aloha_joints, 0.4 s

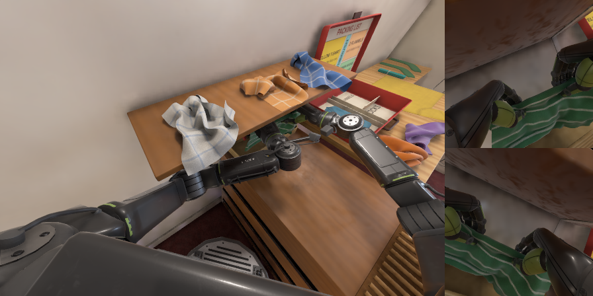R joints 56 39 -51 71 120 -36 -48, 644 -135 859, 27 60 -75, 61 50 62, 0, tips 16 39 124, 22 56 125, 3 49 126, -12 49 121, -26 54 110. L joints 48 -9 -64 83 -39 -100 88, 574 -49 858, 65 12 -75, -61 -49 -62, 0, tips 17 -40 124, 20 -55 124, 5 -49 125, -13 -49 122, -29 -54 110. Torso joints 300. Base. Head 12 50. Camera 98 14 1264, 63 13 -77, 21 -98 0
[0.835, -0.148, -1.120, 1.444, -0.673, -1.747, 1.528, 0.00, 0.017, -0.040, 0.124, 0.020, -0.055, 0.124, 0.005, -0.049, 0.125, -0.013, -0.049, 0.122, -0.029, -0.054, 0.110, 0.977, 0.676, -0.898, 1.237, 2.092, -0.633, -0.838, 0.00, 0.016, 0.039, 0.124, 0.022, 0.056, 0.125, 0.003, 0.049, 0.126, -0.012, 0.049, 0.121, -0.026, 0.054, 0.110, 0.300, 0.000, 0.000, 0.000, 0.208, 0.872]

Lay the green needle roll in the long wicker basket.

[0.895, -0.110, -1.144, 1.399, -0.593, -1.735, 1.581, 0.00, 0.018, -0.063, 0.113, 0.021, -0.045, 0.120, 0.004, -0.044, 0.122, -0.013, -0.049, 0.122, -0.027, -0.051, 0.109, 1.027, 0.572, -0.897, 1.089, 2.092, -0.666, -0.888, 0.00, 0.019, 0.065, 0.112, 0.021, 0.043, 0.120, 0.004, 0.041, 0.122, -0.012, 0.047, 0.120, -0.027, 0.051, 0.109, 0.299, 0.000, 0.000, 0.000, 0.206, 0.872]
